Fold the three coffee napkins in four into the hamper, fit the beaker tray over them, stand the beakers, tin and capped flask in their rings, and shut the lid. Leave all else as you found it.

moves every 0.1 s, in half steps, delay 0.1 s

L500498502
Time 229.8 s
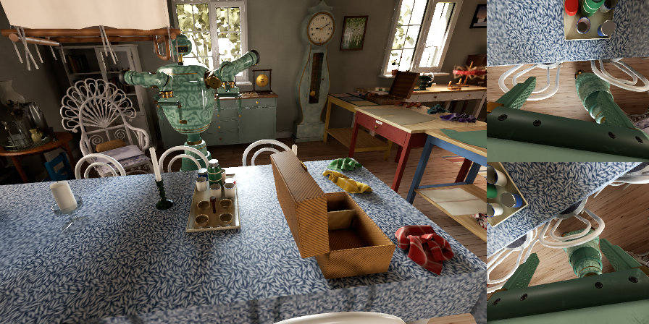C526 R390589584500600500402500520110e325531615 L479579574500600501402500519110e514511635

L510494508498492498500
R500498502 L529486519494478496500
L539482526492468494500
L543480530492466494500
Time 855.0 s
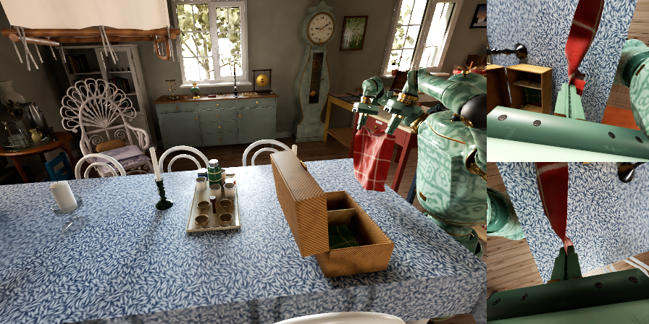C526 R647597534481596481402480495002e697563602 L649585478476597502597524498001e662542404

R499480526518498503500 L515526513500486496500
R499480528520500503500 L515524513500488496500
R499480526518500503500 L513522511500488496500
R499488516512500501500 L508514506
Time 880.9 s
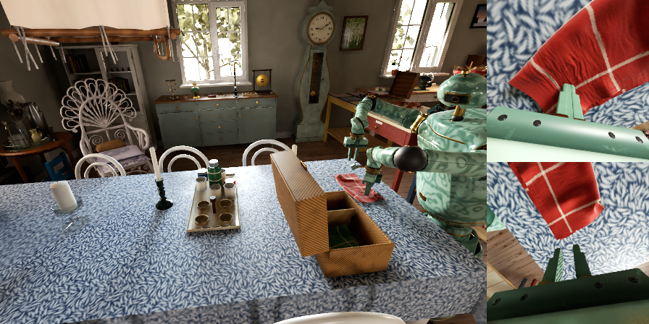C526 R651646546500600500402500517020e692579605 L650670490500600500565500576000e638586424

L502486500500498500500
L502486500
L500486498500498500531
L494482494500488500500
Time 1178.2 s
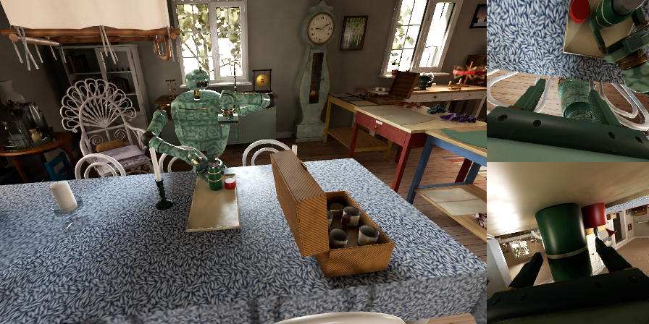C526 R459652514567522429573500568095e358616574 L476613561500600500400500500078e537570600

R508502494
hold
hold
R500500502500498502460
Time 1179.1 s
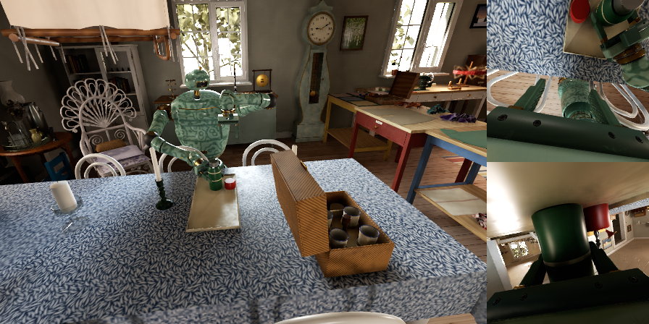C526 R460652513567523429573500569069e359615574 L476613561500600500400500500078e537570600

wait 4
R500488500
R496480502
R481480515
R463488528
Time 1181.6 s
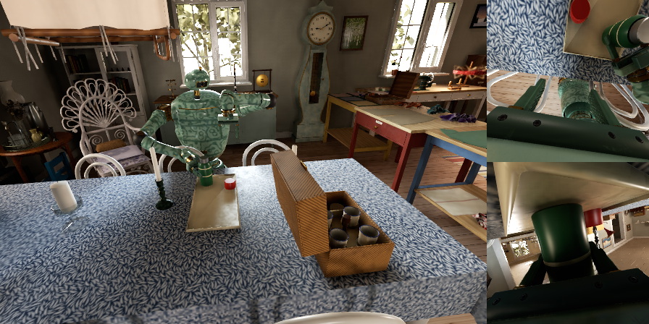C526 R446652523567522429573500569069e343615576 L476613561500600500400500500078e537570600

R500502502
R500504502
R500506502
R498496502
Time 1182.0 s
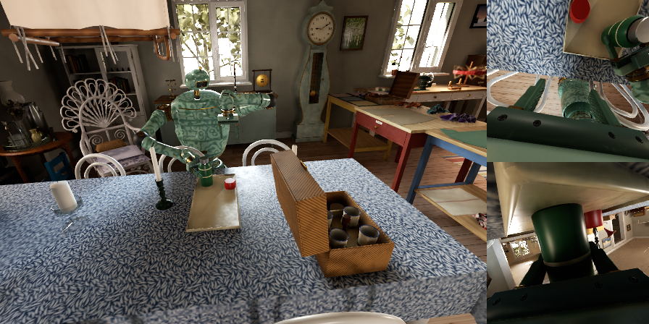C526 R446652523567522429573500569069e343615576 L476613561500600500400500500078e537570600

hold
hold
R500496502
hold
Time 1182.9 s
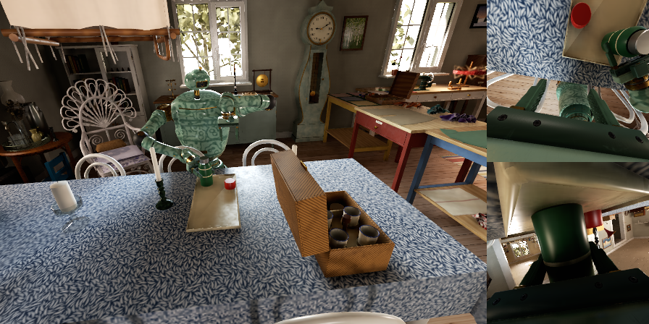C526 R446652524567523429573500569069e343615576 L477617555500600501400500495075e535572597

L505544428498482500500
L505544428498482500500
L505544428498482500500
L503544430498482498500
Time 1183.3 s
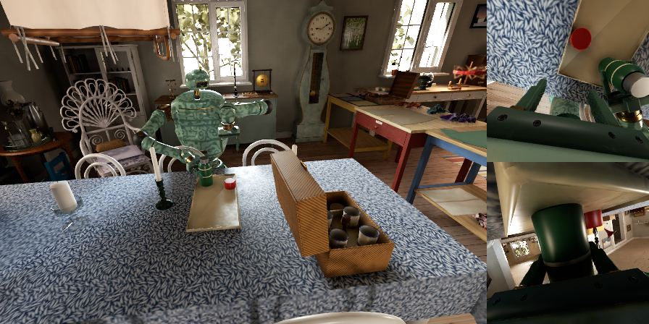C526 R446652524567523429573500569069e343615576 L477627539500600501402500481075e529578590

L499552436498480498500
L495564442498478500500
L496570446498478500500
L496570450496478500500
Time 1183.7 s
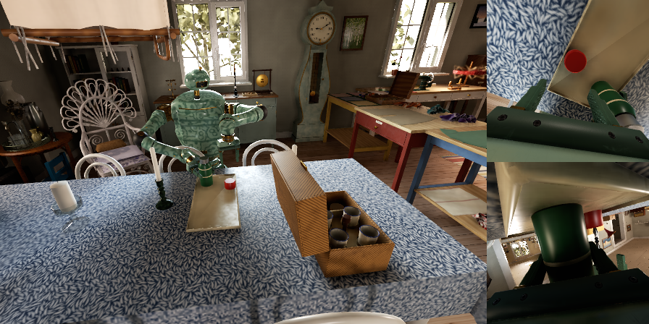C526 R446652523567523429573500569069e343615576 L477638525500600501406500467075e521584583

L496568466496486500500
L499562484
L502538496
L500514502
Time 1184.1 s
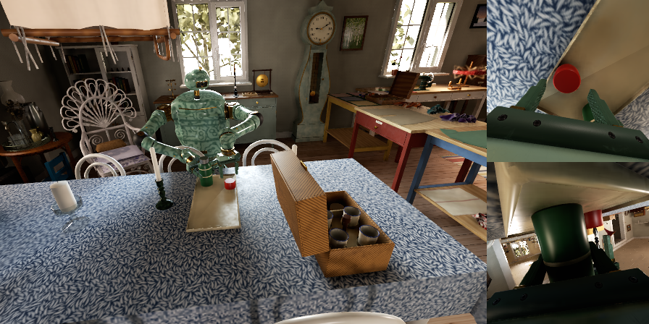C526 R446652523567523429573500569069e343615576 L477653518500600501409500458075e515592579

hold
hold
L500516502
L500536502
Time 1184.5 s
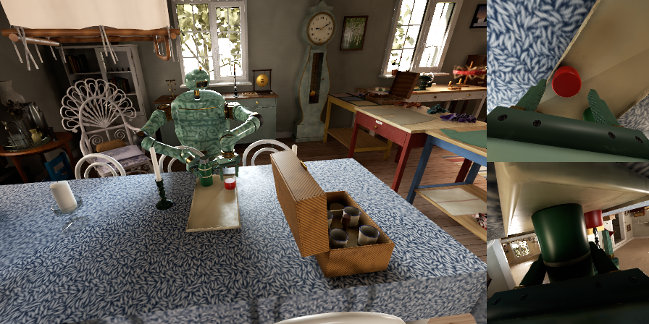C526 R446652523567523429573500569069e343615576 L477655518500600500409500458075e515593579

L500544502500500498500
L500540502
L500524504
L500508504
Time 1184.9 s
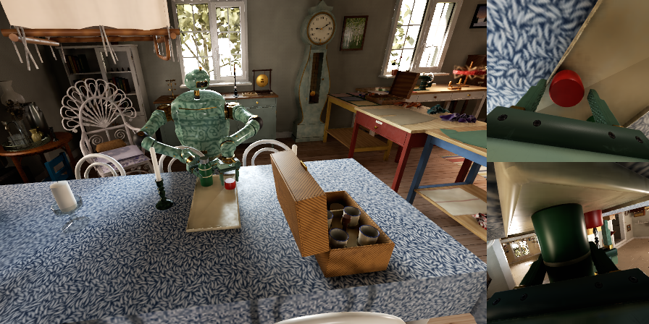C526 R446652523567523429573500569069e343615576 L477664518501600500409501458075e515598579

hold
hold
L500498500500500500493
hold
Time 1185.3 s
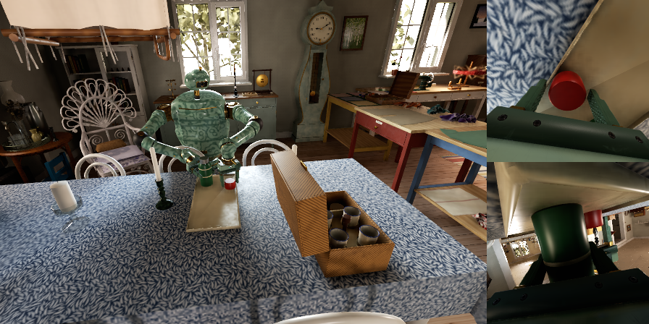C526 R446652523567523429573500569069e343615576 L477665518501600500409501458075e515599579

hold
L500498502500500500493
hold
L500498502500500500493
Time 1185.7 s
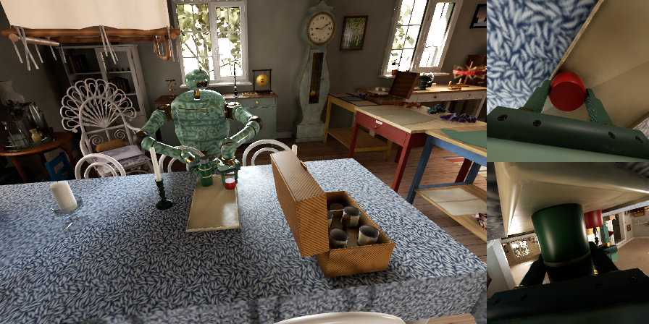C526 R446652523567523429573500569069e343615576 L477665518501600500409501458061e515599579

hold
hold
hold
L498498502500500500493
L498498502500500500504
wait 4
L500472502
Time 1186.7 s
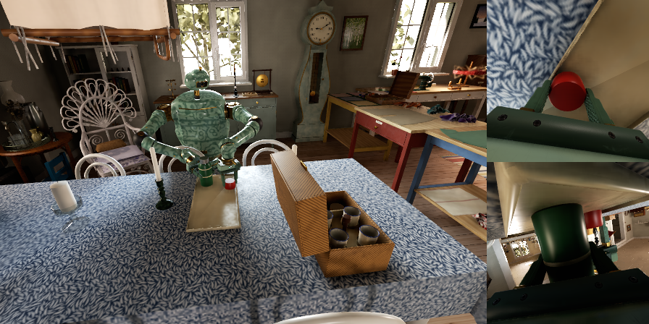C526 R446652523567523429573500569069e343615576 L477665518501600500409501458059e515599579

L502448502
L502438504500500502500
L500440504500498502500
L496434504500492500500
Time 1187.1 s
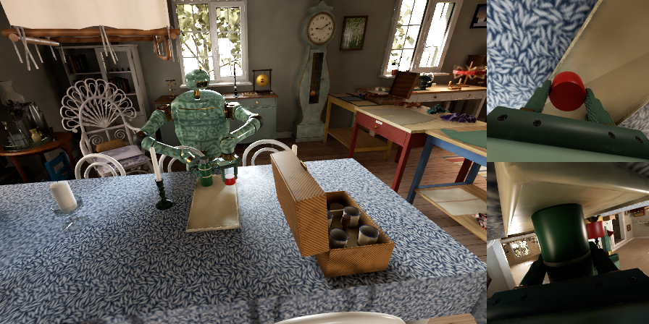C526 R446652523567523429573500569069e343615576 L477657518500600500409500458059e516595579

L490430504500488500500
L486428507500486500500
L486428507500484500500
L488428505500484500500
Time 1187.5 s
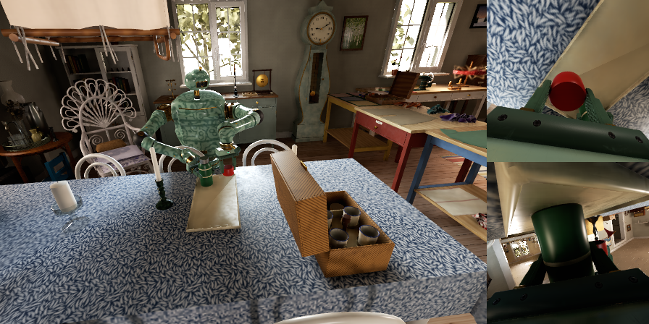C526 R446652523567523429573500569069e343615576 L475642519500600500413500451059e515587579

L484432507500484500500
L468442511500480500500
L453452516502476500500
L445458518502474500500
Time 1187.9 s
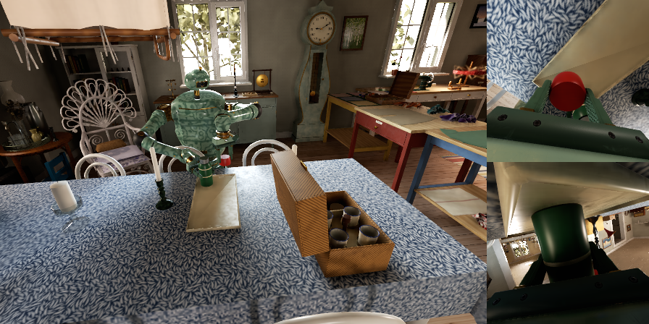C526 R446652523567523429573500569069e343615576 L470627520500600500422500438059e511576579

L443458519500472500500
L443458521500472500500
L445462520500474500500
L453482516500478500500
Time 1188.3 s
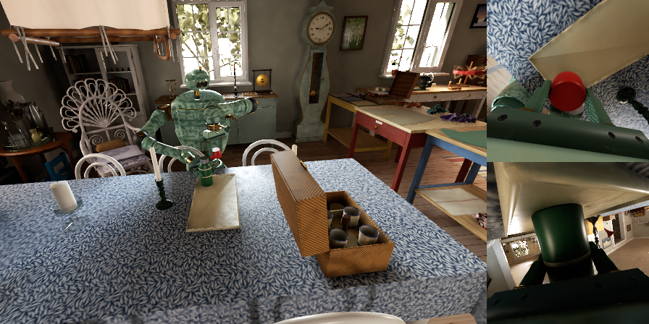C526 R446652523567523429573500569069e343615576 L458619524501600500436500423059e504568579

L460500512500482500500
L464512510500484500500
L464512510500486500500
L464512510500486502500
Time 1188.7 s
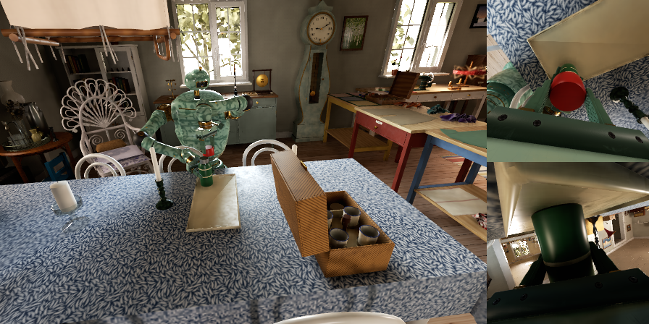C526 R446652523567523429573500569069e343615576 L449619526501600500448501415059e498567578

L466510510500486502500
L480506507
hold
hold
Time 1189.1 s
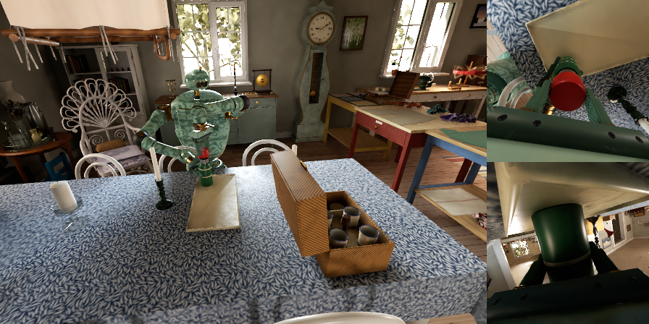C526 R446652523567523429573500569069e343615576 L444621527501600500454501411059e496567578

L500498502
L498498502
hold
hold
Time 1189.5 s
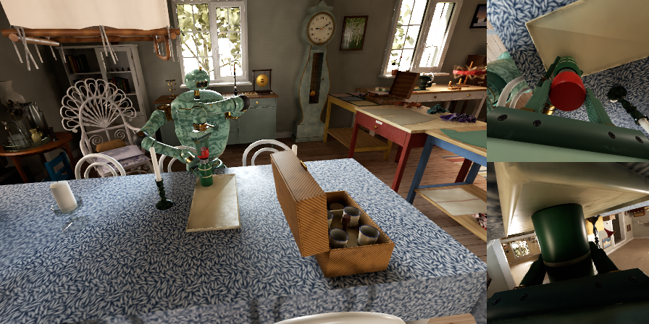C526 R446652523567523429573500569069e343615576 L444621527500600500454500411059e496567578

L500498504
hold
hold
L498496502
hold
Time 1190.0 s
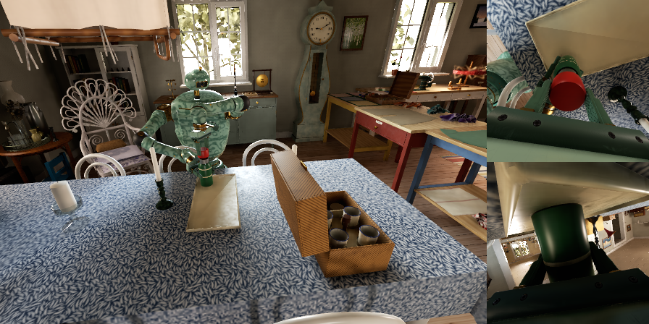C526 R446652523567523429573500569069e343615576 L444621528500600500454500411059e496567578

L500500502500498498500
L502504502
L500508502
L500508500498500498500
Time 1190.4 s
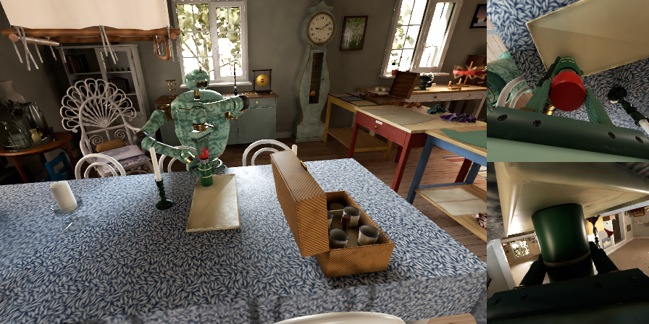C526 R446652523567523429573500569069e343615576 L444622528501600501455501411059e496567577

L500508500
L500506502
L502506502
L500504502
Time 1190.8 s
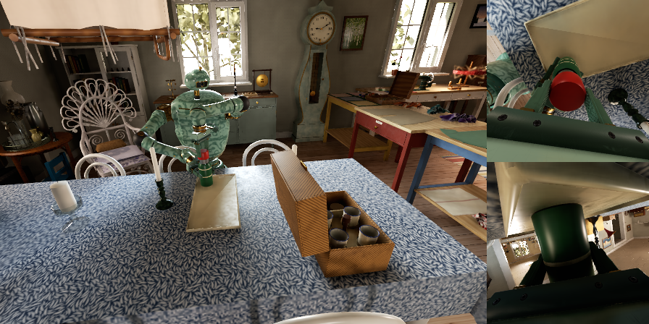C526 R446652523567523429573500569069e343615576 L443624527502600500455501411059e496568577

L500504502
L500498502
hold
hold
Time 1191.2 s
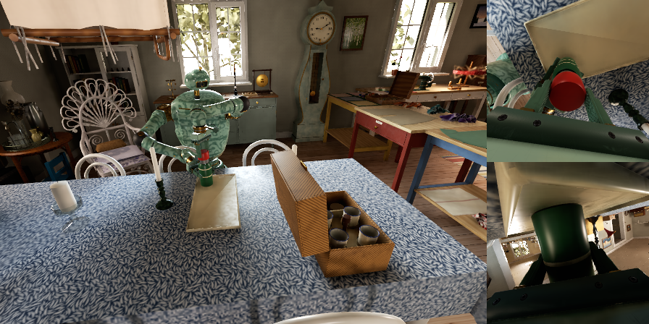C526 R446652523567523429573500569069e343615576 L444625527502600500455501411059e496568577

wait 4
L498500502
L498502502
L500504502
hold
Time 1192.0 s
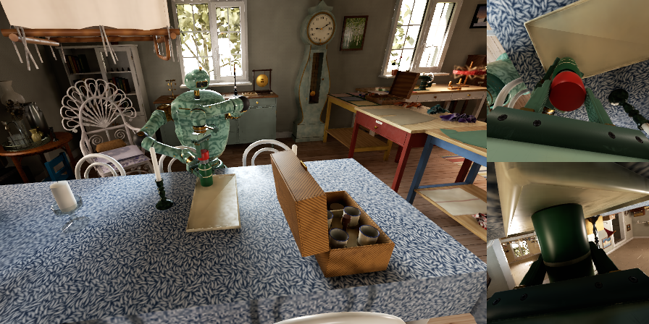C526 R446652524567523429573500569069e343615576 L444625527502600500455501411059e496568577

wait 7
L500500502
L500500504500500502500
hold
L500500504
L500496504
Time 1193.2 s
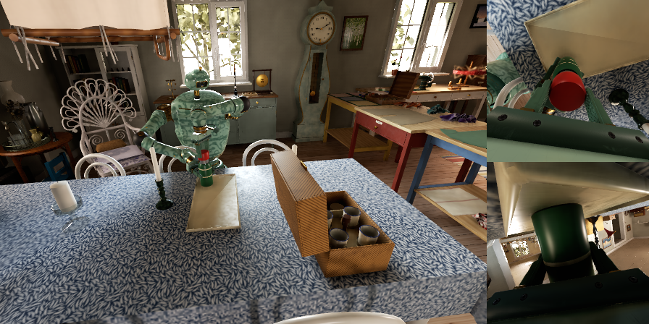C526 R446652523567523429573500569069e343615576 L444625528501600500455501411059e496568577

hold
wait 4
L500498502
L502498502
hold
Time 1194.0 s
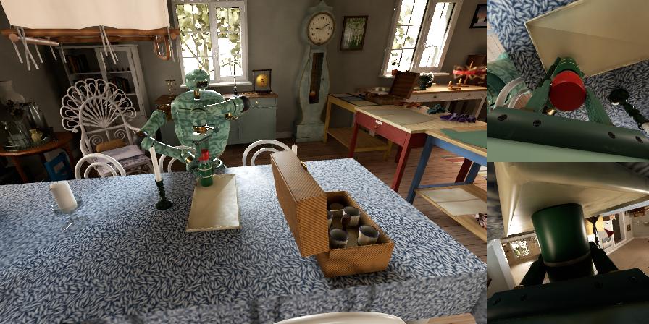C526 R446652523567523429573500569069e343615576 L444625528501600500455501411059e497568577

hold
hold
L500500502
L500502502
L500504502
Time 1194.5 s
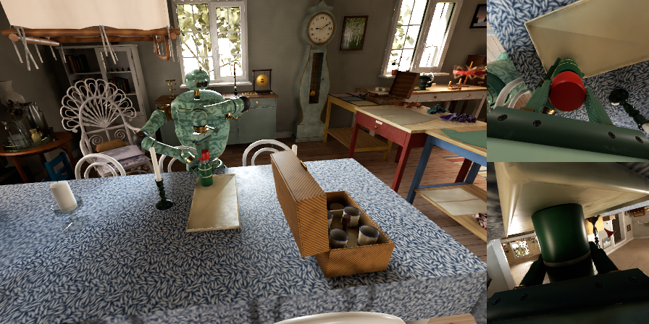C526 R446652523567523429573500569069e343615576 L444625528501600500455501411059e497568577

L500504502
L500504502
L500502502
L498502502
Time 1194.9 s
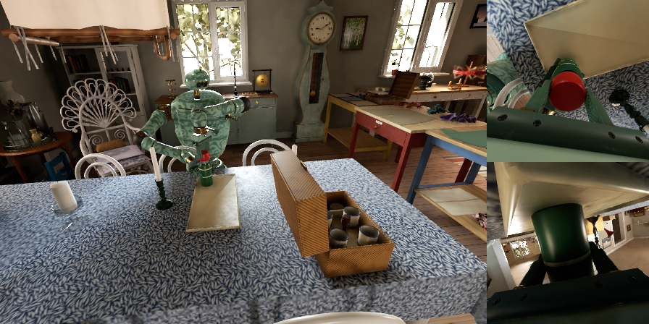C526 R446652523567523429573500569069e343615576 L444626528501600500455501411059e497569577

L498504502
L500504502
L500504502
L500504502
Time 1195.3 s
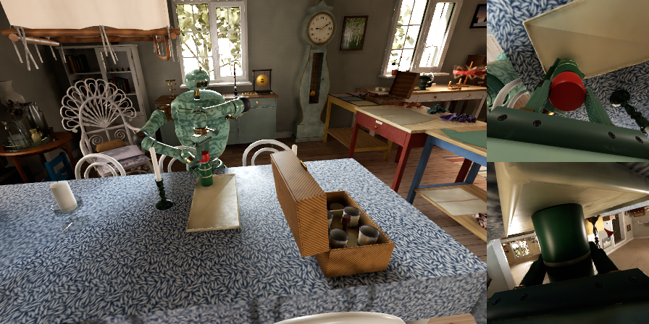C526 R446652523567523429573500569069e343615576 L444627528501600500455501411059e497570577

L500504502
L500504502
hold
L500502502
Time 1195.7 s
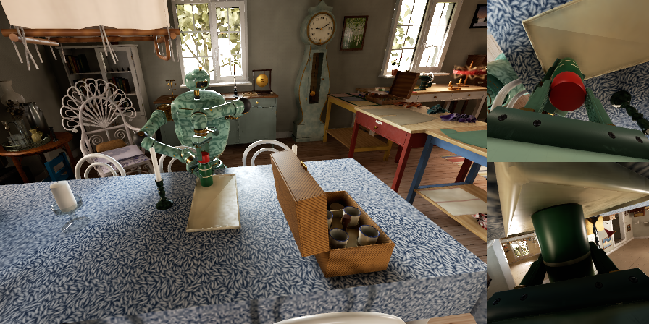C526 R446652523567523429573500569069e343615576 L444629528501600500455501411059e497570577

L498504502
L498504502
L500502502
L500504502
L500498502
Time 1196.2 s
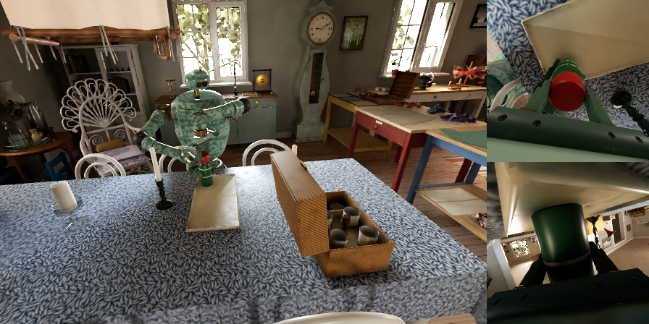C526 R446652523567523429573500569069e343615576 L444629528501600500455501411059e497571577

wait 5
L500498502500502500490
L500500502500520500500
L500500502500544500500
L500502502500558500500
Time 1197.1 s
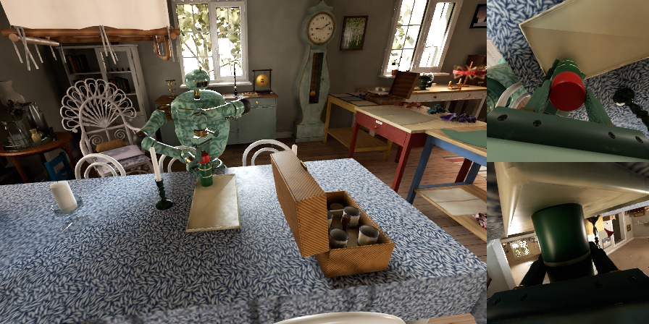C526 R446652524567523429573500569069e343615576 L444629528501600500441501419059e497572576

L500502504500562500500
L500502504502564500500
L500502504502564500500
L500502504502562500500
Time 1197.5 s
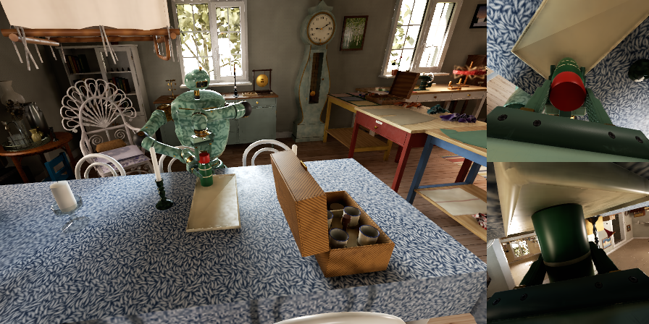C526 R446652524567523429573501569069e343615576 L444630528501600500414500449059e498575575

L502502504502562498500
L502502504502564498500
L502502504502564498500
L502502504502562498500
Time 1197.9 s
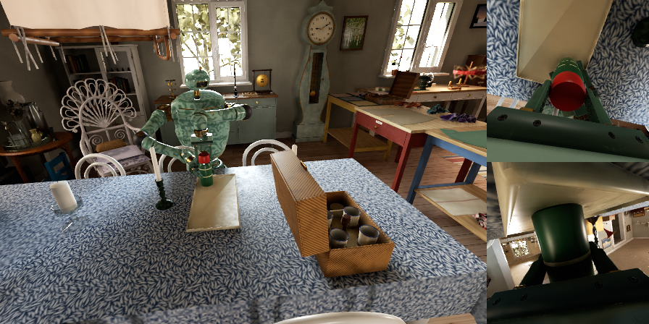C526 R446652524567523429572501569069e343615576 L444630528500600500400500499059e499580574

L502502504502562498500
L504502504502564498500
L504502502502564496500
L504502502502562496500
